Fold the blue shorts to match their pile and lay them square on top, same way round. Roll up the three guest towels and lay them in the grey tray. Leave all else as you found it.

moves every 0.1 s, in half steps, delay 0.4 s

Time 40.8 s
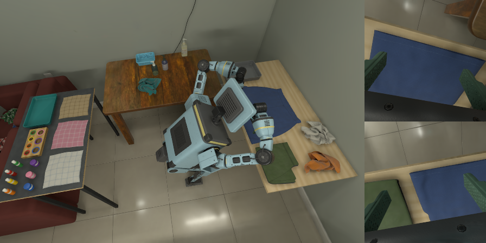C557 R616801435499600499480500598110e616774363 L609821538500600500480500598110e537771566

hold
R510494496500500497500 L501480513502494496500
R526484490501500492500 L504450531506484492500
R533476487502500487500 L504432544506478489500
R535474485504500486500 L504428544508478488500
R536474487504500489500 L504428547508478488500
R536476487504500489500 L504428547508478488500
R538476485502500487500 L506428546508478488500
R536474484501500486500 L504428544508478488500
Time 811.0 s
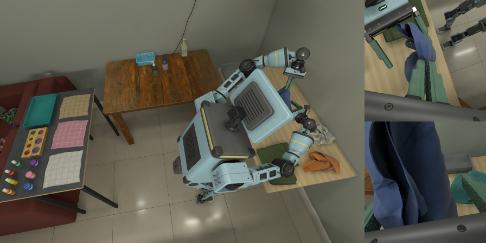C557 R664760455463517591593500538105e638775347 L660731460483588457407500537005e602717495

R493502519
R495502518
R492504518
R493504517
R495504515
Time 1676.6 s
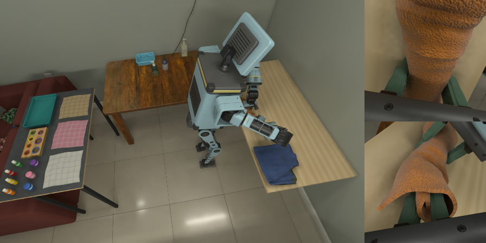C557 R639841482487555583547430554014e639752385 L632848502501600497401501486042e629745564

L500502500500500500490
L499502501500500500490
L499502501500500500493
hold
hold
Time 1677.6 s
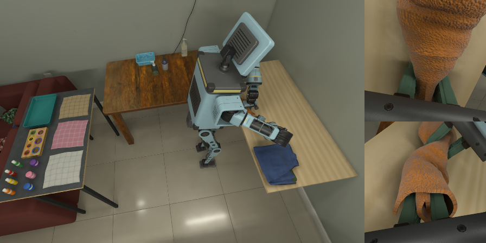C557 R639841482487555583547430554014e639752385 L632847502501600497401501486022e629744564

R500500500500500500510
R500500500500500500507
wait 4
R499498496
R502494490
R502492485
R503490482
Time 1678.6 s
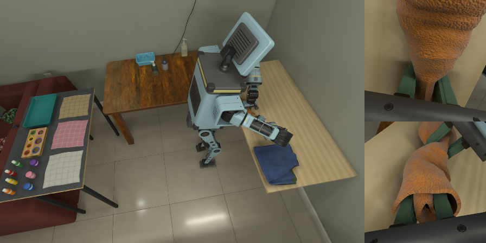C557 R639841482488555583547429553021e639753385 L632847502501600497401501486022e629744564

R503490476
R504486475
R503486473499498499500
R503486473500496494500
R503486473501494492500
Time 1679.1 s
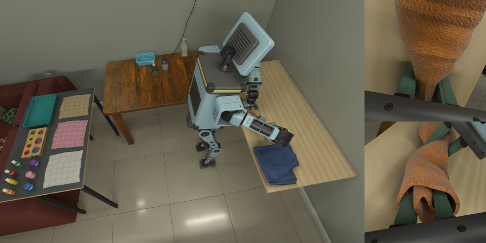C557 R639839479488555583547430553021e638750384 L632847502501600496401501486022e629744564

R503486473501494492500
R503486473501494492500
R503486476502494493500
R503488479502494493500
R503490479502494493500
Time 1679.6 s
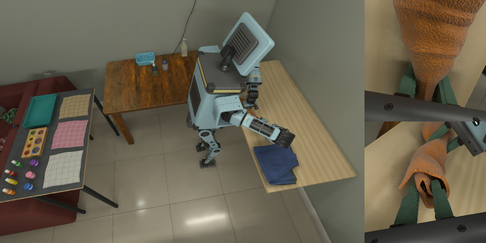C557 R640835470488555582541427555021e636743378 L632847502501600497401501486022e629744564

R503490482502496493500e487492482
R502490485500496494500e486496481
R501494489
hold
hold
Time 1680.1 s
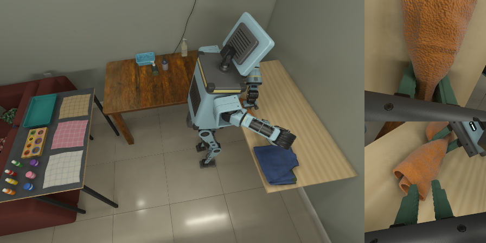C557 R641832464487555583533424556021e634740374 L632847502501600497401501486022e629744564

hold
R500496497502500496500 L499490501501500501500
R502494493502500493503 L499476501
R502494490502498493500 L500468500
R502494490500498494504 L501468501500502500500
R502494490500498497500 L501468504
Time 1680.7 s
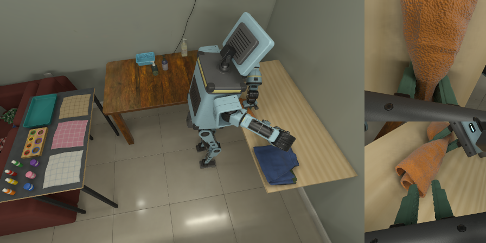C557 R641831463487555583531423556021e633739373 L632847502501600497401501486022e629744564

R502494493500496497500 L501466504501502501500
R503492492500496494500e491498490 L501466504501504501500
R502492490500496494503e487500485 L500468506
R502492490500496494500 L499468508500504500500
R502492490500496494500 L499470508
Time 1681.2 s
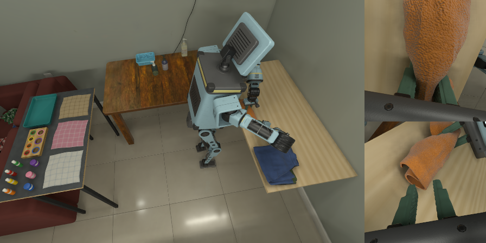C557 R642829461489555583526421555025e630738370 L632839503500600497401500487021e629739567

R502492490502496493500 L499472508501504499500
R503490492502496493504 L501476510503506500500
R505490490502496493500e489498488 L502476514501510501500
R504490489501494492500e489498488 L502476520500512500500
R502490490501494492500e491496490 L503476524500514500500
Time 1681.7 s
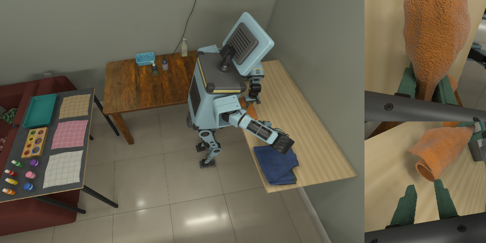C557 R643827458488555583520420556028e628737367 L632830504500600498401500490021e628732570

R503490492501494492505e492496491 L504474529501516501500
R503490492502494490500 L504474534501518501500
R503488492502494490500 L503476537501520499500e482474531
R503488492501492489500 L505478541501524499500e481474533
R503488492501492489505 L504478544501526501500e478480535
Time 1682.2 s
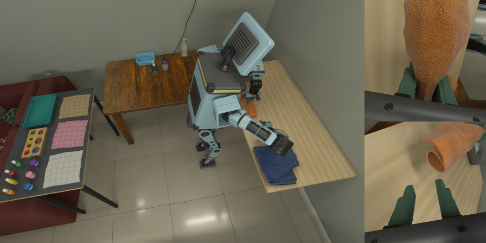C557 R644824455488555583511418556032e626736364 L633824509500600499400500499021e626727575

R503490492501492489500 L507480547501526501500e475484541
R505486493502492487503 L508480549500526500500e473484539
R505488493501492489500e488502489 L505486549500528500500
R503488495502492487503 L505488549501528501500
R503486495502492487500 L508486549501526499500
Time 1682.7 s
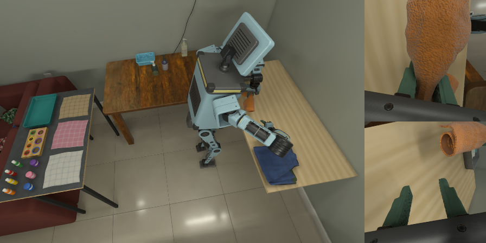C557 R645821453488555583498416555042e623734362 L634816521499600500402499522021e619720586

R503488495502492487503 L505492549501524499500e472508544
R506486495502490485500e485506486 L506496546500524500500e472514544
R507486496501490483504e484512485 L504498544501524501500e472518541
R507484496501488483500e482508486 L507496544500524500500
R506486495501488483503e485510489 L506498546501522501500
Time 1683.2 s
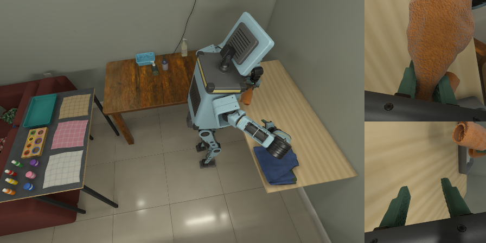C557 R646817451488554583485416553048e620734360 L636813533500600500410500543021e613718595

R507486493503488482500e484510488 L506498546500522500500e468514533
R506488495503488482503e485512489 L506500546500524500500e466526538
R507484496503488479500e485510489 L507498547500524500500e468518533
R507484496503486479504e485510489 L507498547500524500500
R507484496501486480500 L505498549503522500500
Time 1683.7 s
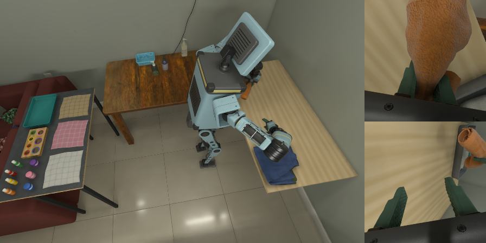C557 R648813450488555583465420548058e615736355 L638812547500600500422500563021e603722608

R509484498503486479504 L507496547501522499500
R507486499503486479500 L506500546500522500500
R506486498501486477504 L506500546500522500500
R506484498501486477500 L507498544501520501500e475514520
R506486498501486480504 L506498543501520501500e475512517
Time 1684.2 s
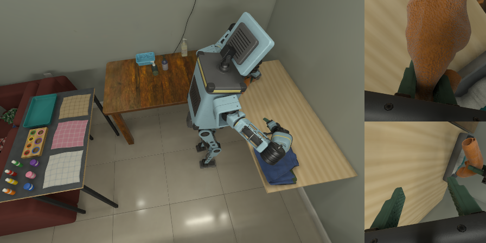C557 R650808449488555583444428540069e612738353 L639811560500600500438500578021e594725615

R506488498501486480500 L506500543500520500500e476508516
R509484498503486479504 L506498543500518500500e477500513
R506490498501486480500 L502502541501516501500
R507486499503486479504 L505496539501516499500
R504490499501486480500 L503502540500514500500
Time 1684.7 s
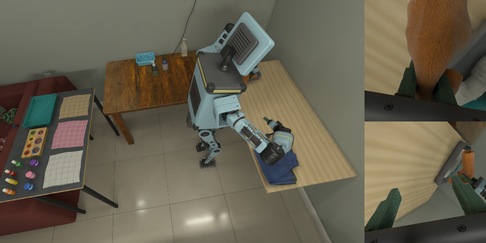C557 R651805448488556582427439531077e611738353 L641811571499600500452499588021e588727619

R504488499501486480505 L503500537500514500500
R504486499503486479500 L503500537500512500500
R504490499503486479504 L502504536500512500500
R504490499503488482500 L502508533500510500500
R506488498503488482505 L502512533500510500500
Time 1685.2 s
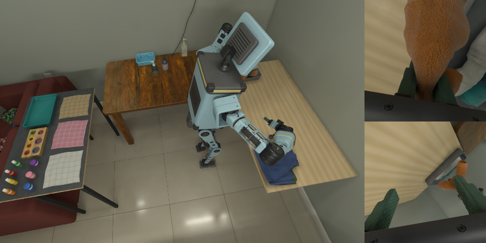C557 R653802448488556582413455519085e611737352 L642811583500600500466500594021e582728622

R504490499501486480500 L502514530500510500500
R504490499501486480504 L502514530500510500500
R504490499503486482500 L502516530501508499500
R504492499503488482504 L500518527500508500500
R503492500503488482500 L500518527500506500500
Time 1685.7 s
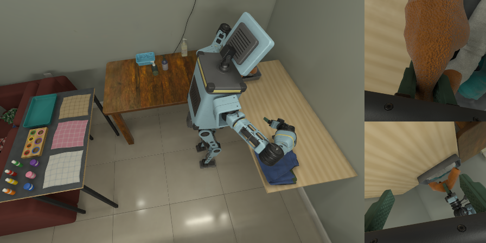C557 R654798447489556582404472506098e610737352 L643813592500600500476500597021e579730624

R503492500501488483504 L501516526500506500500
R503492500501488483500 L501516526500506500500
R503492500501490486500 L500514521500506500500
R503496500501494492500 L501506513
hold
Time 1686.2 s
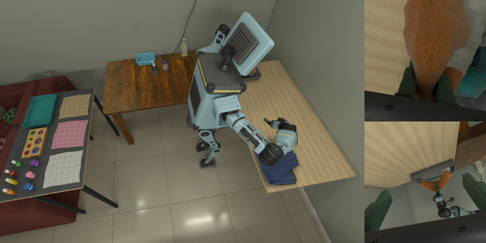C557 R656796447489557582401490493106e610738351 L643817600500600500483500598021e577732625

L500500500
hold
hold
hold
hold
